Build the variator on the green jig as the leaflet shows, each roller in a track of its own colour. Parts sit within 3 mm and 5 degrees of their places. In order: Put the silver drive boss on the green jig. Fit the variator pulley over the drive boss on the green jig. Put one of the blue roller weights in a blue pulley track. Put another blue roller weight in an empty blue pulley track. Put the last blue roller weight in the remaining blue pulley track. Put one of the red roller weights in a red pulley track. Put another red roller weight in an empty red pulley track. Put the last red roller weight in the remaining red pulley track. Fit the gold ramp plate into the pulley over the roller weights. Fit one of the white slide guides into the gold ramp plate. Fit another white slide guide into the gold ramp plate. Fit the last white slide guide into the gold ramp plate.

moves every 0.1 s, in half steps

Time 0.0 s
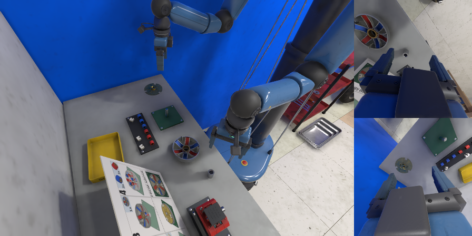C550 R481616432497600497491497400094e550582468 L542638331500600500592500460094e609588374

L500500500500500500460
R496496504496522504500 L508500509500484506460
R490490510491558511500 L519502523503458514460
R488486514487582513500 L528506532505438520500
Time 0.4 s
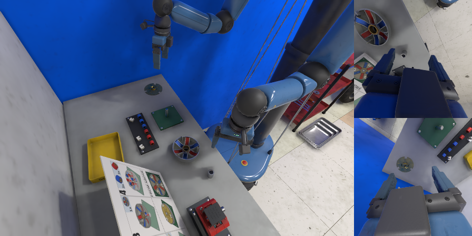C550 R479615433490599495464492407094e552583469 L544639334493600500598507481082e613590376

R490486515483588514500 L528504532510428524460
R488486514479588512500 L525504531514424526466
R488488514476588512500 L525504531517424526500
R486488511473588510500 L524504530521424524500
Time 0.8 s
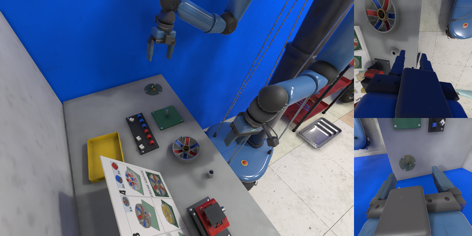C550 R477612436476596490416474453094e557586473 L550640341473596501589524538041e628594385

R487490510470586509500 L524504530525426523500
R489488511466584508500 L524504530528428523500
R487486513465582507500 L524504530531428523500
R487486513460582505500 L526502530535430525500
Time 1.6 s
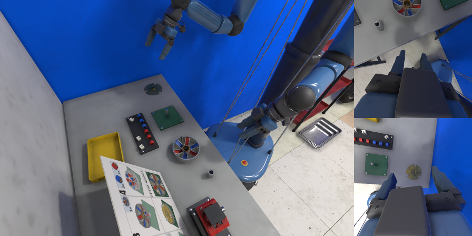C550 R471606441449583480440481577094e567591479 L561641354441580503509502600041e653592406

R487486515449570499500 L507502510510486504500
R490488510462550501500 L500500503
R496496504483522500500
L500500497500500500500
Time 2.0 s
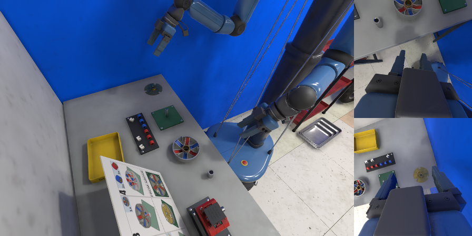C550 R469604443443579478465500594094e571592481 L561641355440580503505500600041e655592408

hold
R500498500 L500500500
B502501500
B507504500
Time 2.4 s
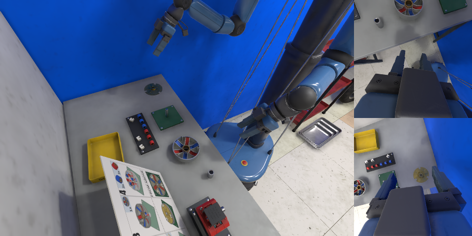C550 R469604443443579478465500594094e570592481 L561641355440580503505500600041e654592408

B514508500
B521512500
B527515500
B532517500
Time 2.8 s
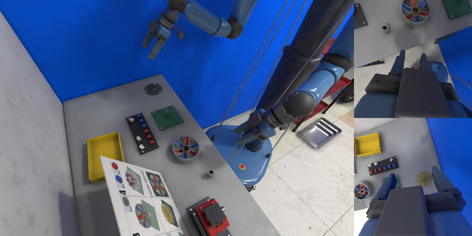C550 R462604434443579478465500594094e565592473 L554641345440580503505500600041e649592400

B535518500
B536519501
B535519501
B534519500
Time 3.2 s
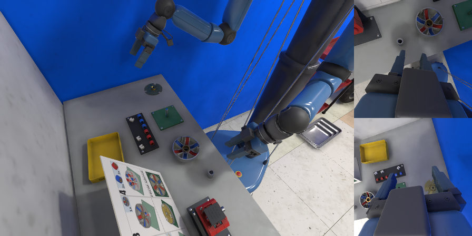C550 R451604419443579478465500594094e554592459 L544642331440580503505500600041e638592386

B531517500
B527515500
B521512500
B515508500
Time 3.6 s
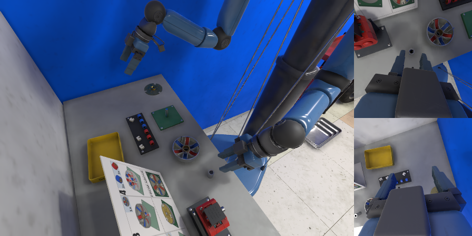C550 R444604408443579479465500594094e546592448 L536642320440580503505500600041e630592374

B509504500
R504498507499500501500
hold
hold
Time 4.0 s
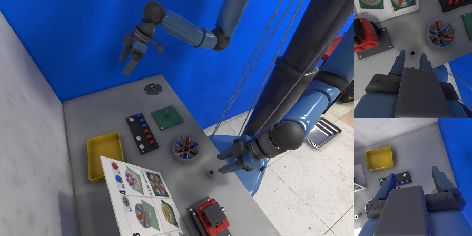C550 R443604408442579478465500594094e545592446 L535641319440580503505500600041e629592372

R503498500
hold
hold
hold
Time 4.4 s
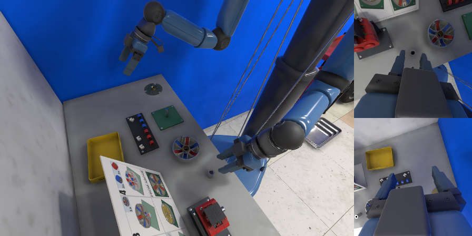C550 R443604407442579478465500594094e545592446 L535642319440580503505500600041e629592372

hold
hold
L486516505
L470534507
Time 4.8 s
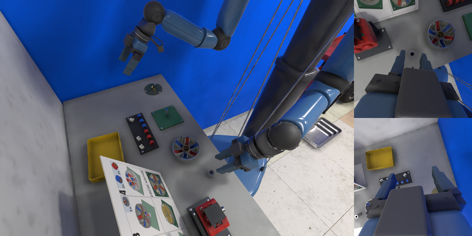C550 R444604408442579478465500594094e545592446 L533644320440580503505500600041e628592371

L466546505
L473550504
L483542503
L494530503
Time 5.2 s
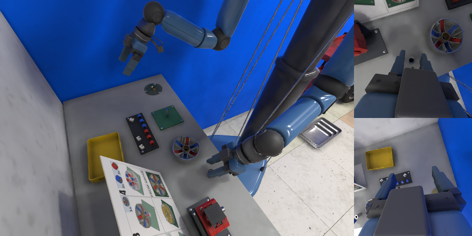C550 R443604407442579478465500594094e545592446 L528653321440580503505500600041e626593367

L500514503
hold
hold
hold
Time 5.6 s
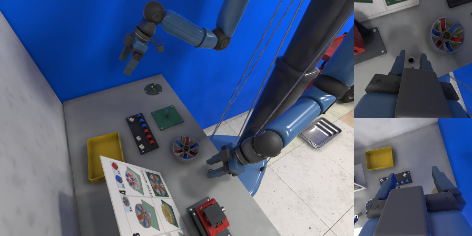C550 R443604408442579478465500594094e545592446 L528655321440580503505500600041e626593367

L499516499
L499532499
L500534500
L500528500
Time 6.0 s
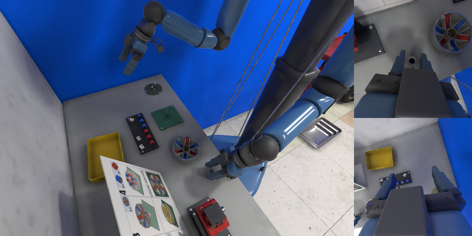C550 R443604408442579478465500594094e545592446 L528660321440580503505500600041e625593366

L500522500
L501516501
hold
hold
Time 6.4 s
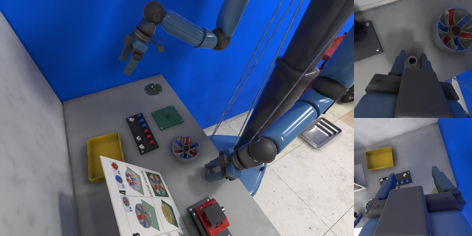C550 R443604408442579478465500594094e545592446 L528664321440580503505500600041e624593366

L500500500500500500473
hold
hold
hold
hold
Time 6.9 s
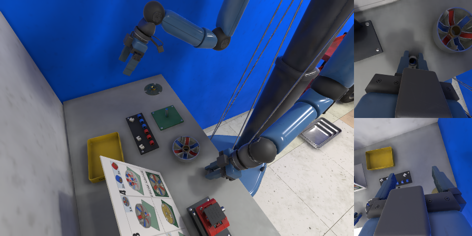C550 R443604408442579478465500594094e545592446 L528664321440580503505500600023e624593366

hold
L500494500
L500474500500502500500
L500448503
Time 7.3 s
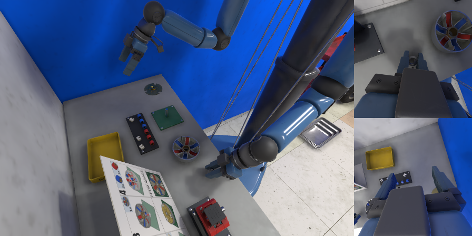C550 R443604408442579478465500594094e545592446 L528660321440580503506500600023e624593366

L493426515500504500500
L483416531500508500500
L467430555500508500500
L455454577500508500500
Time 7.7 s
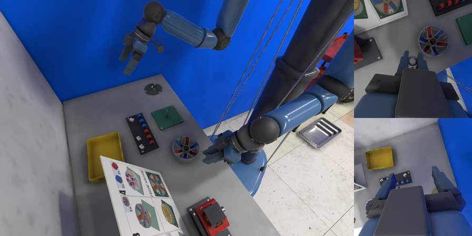C550 R443604408442579478465500594094e545592446 L523645330441580506510501599023e627593366

L446476588500510500500
L445490590500510500500
L444496591501510501500
L445498593501510501500
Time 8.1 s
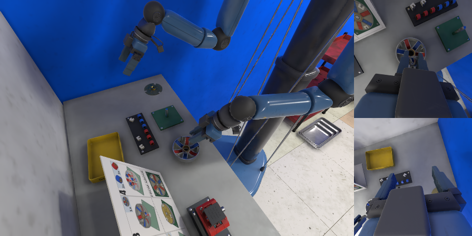C550 R443604408442579478465500594094e545592446 L511642350441580510517501598023e625594359

L445500593501510501500
L445500593501510499500
L445500593501510499500
L445500593501510501500
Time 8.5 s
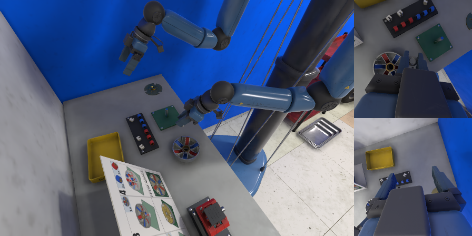C550 R443604408442579478465500594094e545592446 L499642370442580514524500597023e614595356

L446500591501510501500
L446500591500510500500
L449502586500508500500
L457506576501506501500
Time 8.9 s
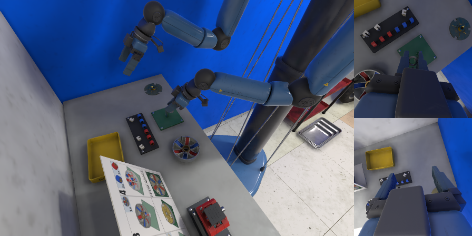C550 R443604408442579478465500594094e545592446 L487643389443580518530501595023e600594359

L468512553
L480516534
L491510517
hold
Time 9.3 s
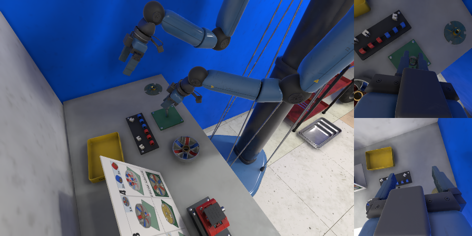C550 R443604408442579478465500594094e545592446 L483646396443580519531500595023e594593362

L501500499
hold
hold
hold
L501508501500500497500
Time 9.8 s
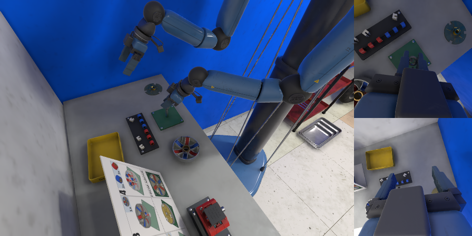C550 R443604408442579478465500594094e545592446 L484646396443580519531500595023e594593362

L501518501499500496500
L500526500499500496500
L500530500
L500536500
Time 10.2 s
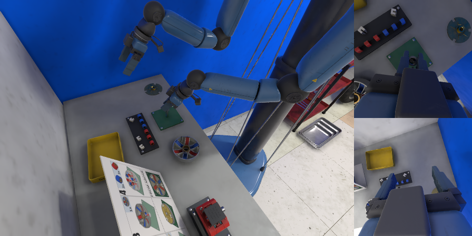C550 R443604408442579478465500594094e545592446 L483651396444581518531500595023e592592362

L503540500
L503536500
L503534500
L503528500
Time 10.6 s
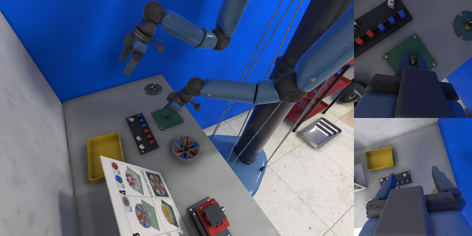C550 R443604408442579478465500594094e545592446 L483659396444581518531500595023e590592363

L503518500
L503508500
hold
hold
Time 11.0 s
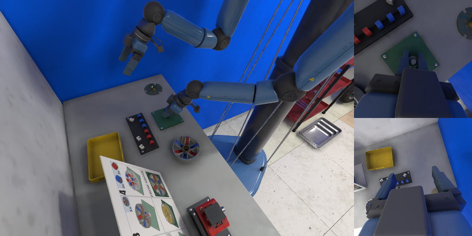C550 R443604408442579478465500594094e545592446 L483662396444581518531500595023e590592363

L503500500499500499517
hold
hold
hold
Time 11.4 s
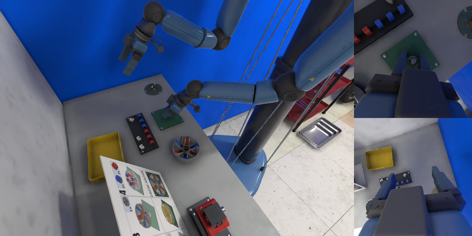C550 R443604408442579478465500594094e545592446 L484662396445582518531501595039e589592363

hold
hold
L499486501
L499460501
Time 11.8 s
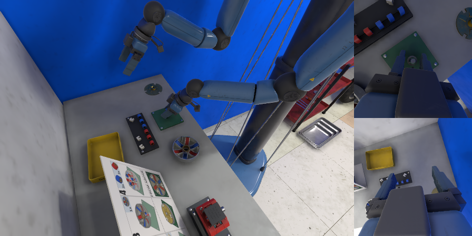C550 R443604408442579478465500594094e545592446 L484660396445582518531500595040e590592363

L500436492500496500500
L503418475500490500500
R511506489500500500460 L508430448500482497500
R532518469500498500460 L512462415500478497500
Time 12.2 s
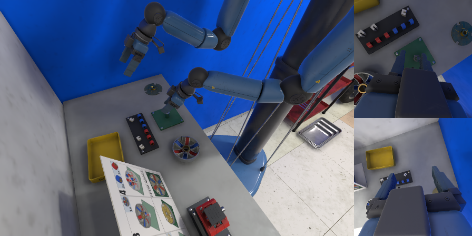C550 R445605406443579478465500594094e546592446 L485645388444582512522500598040e594593361

R549528453500496500460 L514486394499474499500
R562536440500494500500 L517494389499474499500
R569542433501492499460 L517496389499474499500
R569542433501490499500 L516494390499474499500
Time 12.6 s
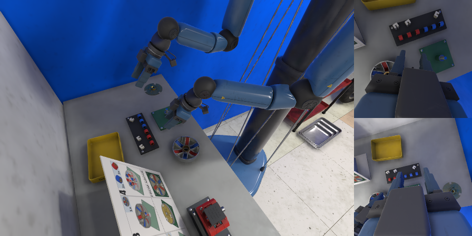C550 R458614392444579476460500592046e554594447 L488643364444583501503500600040e600594357

R567542434500490500500 L517494391500474500500
R567542434499490499500 L517494391499474501500
R567542434499490499500 L516494393499474501500
R569540433500490500500 L516494390497474503500
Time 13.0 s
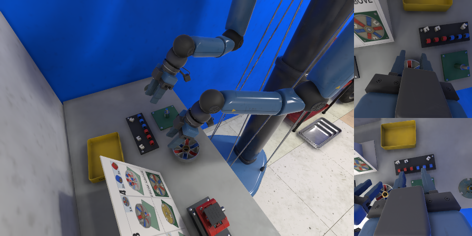C550 R473623378446579472453500588042e560594449 L492642340444582490483500599040e604594355

R569542433500490500500 L516494390497474503500
R569542433499492499500 L517494391497472503500
R569542433499492499500 L517492391497472503500
R567540434501490499500 L519492390499474504500
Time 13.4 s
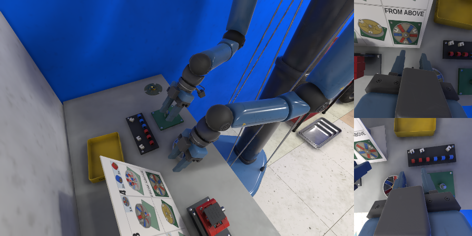C550 R488632363448579469448500585042e562594449 L496641316445581478464501593040e604594354

R567542434501490499500 L517492391499476504500
R566546436499490499500 L517494394499476504500
R560552441499490499500 L515494407499482504500
R550556451499492499500 L512496424497488503500
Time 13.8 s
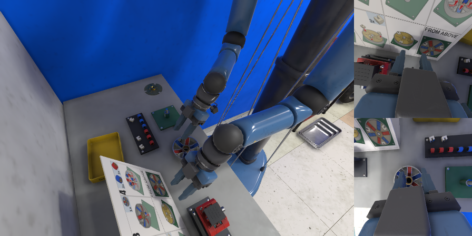C550 R502643350451580465442500582042e561594445 L499639294447579470451500587040e601594351

R536554465 L508496451
R519546482500498500500 L503498480
R509530494500498500500
R503512500
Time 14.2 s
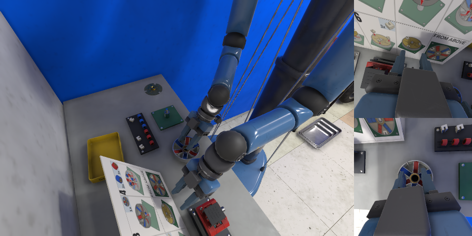C550 R506652346451580464441500581042e561594442 L500639290447579468449500586040e600594349

R501502501
hold
hold
R500514500
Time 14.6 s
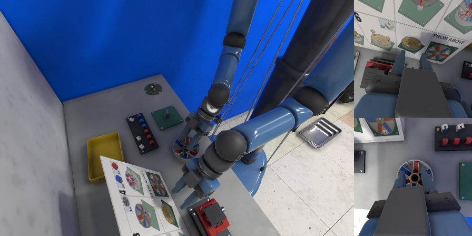C550 R506652346451580464441500581042e561594442 L500639290447579468449501586040e600594349

R499528499
R499532499500498500500
R500526500
R500520500
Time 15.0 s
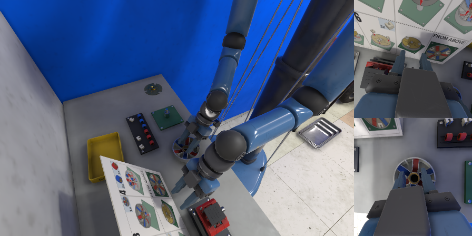C550 R506658346452580464440500580042e560594441 L500639290447579468449501586040e600594349

R501514499
hold
hold
R500500500500500500478
hold
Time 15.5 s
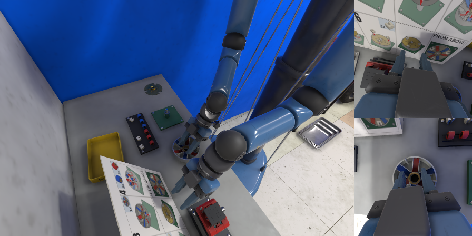C550 R506660346452580464440500580042e560594440 L500639290447579468449501586040e600594349

hold
hold
hold
hold
R501494501
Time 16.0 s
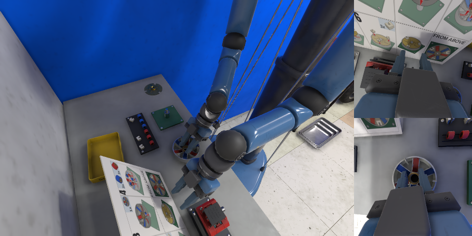C550 R506660346452580464440500580031e560594440 L500639290447579468449501586040e600594349

R501472501500498500500
R499444501500494500500
R491422514501484499500
R487412532501472499500
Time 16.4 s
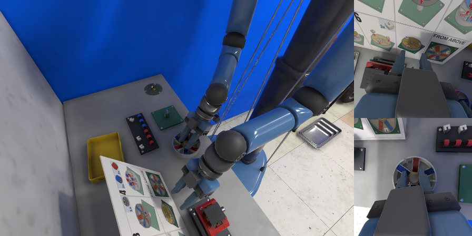C550 R505650347455581462435500576031e561594444 L500639290447579468449501586040e600594349

R475428558501468499500
R464454580500468500500
R458478591500468500500
R458492594499466501500
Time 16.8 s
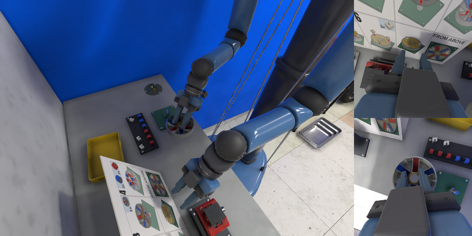C550 R498639363467581452419501558031e566595455 L500639290447579468449501586040e600594349

R458498594500466503500
R459500593500468503500
R462504590499472501500
R465508582497478503500
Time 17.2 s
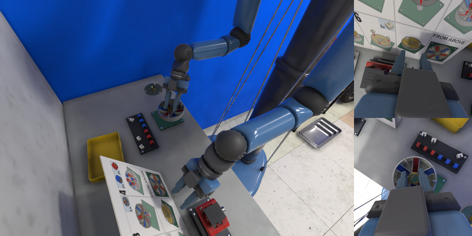C550 R490639383479580444407501537031e571594457 L500639290447579468449501586040e600594349

R472514560500486503500
R482516539
R493510518
R499502504
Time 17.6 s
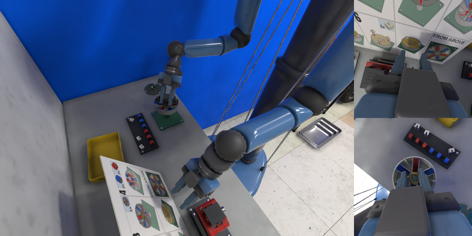C550 R485642393481580443405500531031e571594456 L500639290447579468449501586040e600594349

hold
hold
R500508500
R500518500
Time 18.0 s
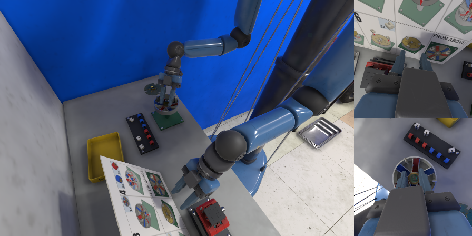C550 R485643393481580443405500531031e571594456 L500639290447579468449501586040e600594349

R500524500
R501528499
R501532499
R501536501
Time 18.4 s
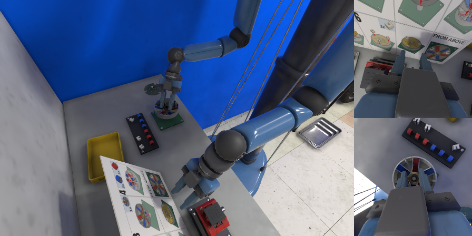C550 R485650392481580443405500531031e570594455 L500639290447579468449501586040e600594349

R501534501
R501532501
R500524500
R500516500
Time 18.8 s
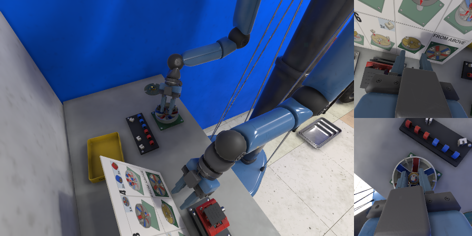C550 R485657392481580443405500531031e569595455 L500639290447579468449501586040e600594349

R501508501
hold
hold
R500500500499500499511
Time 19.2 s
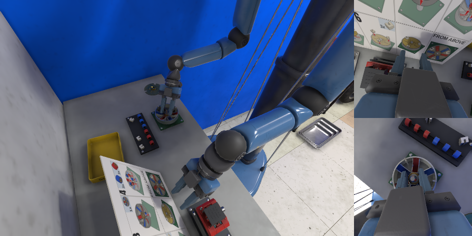C550 R485658392481580443405500531031e569595455 L500639290447579468449501586040e600594349

hold
hold
hold
R501486501
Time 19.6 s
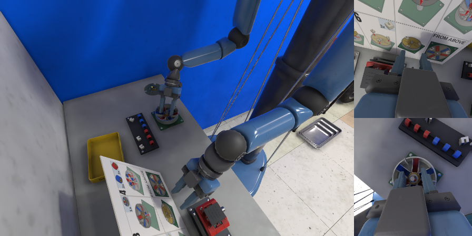C550 R485658392481579442405500531042e569595455 L500639290447579468449501586040e600594349

R501462501
R486444500503510500500
R462438498504528499500
R435448499503542500479
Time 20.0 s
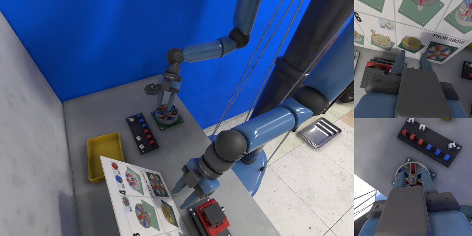C550 R481648393476580446408500540042e569595455 L500639290447579468449501586040e600594349

R409472499503552500500
R397494497500556500500
R395508499497556503500
R408524500497554506500
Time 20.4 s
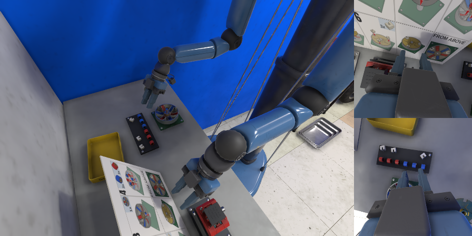C550 R460645392456580459432500573021e558594450 L500639290447579468449501586040e600594349

R432544502496548507500
R460552502496536504500
R486548503497520503500
R499532501499508501500
